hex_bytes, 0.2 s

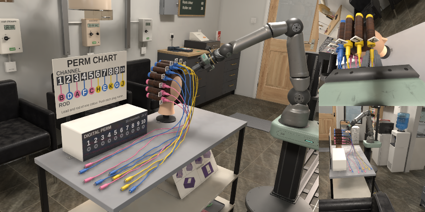R 196 337 1629, -80 58 13, 52 57 64, 11. Base. Camera 1429, 1 32 95, 100 -4 0

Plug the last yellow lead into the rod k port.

848809847800800800FFF800800800
